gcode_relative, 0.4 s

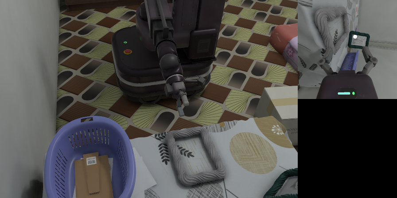R 115 768 89, -2 95 -30, -1 30 95, 70. Camera 366 1378 773, -15 -70 -70, -98 21 0

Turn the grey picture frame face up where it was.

G91 G1 X-0.2 Y0.1 Z39.5
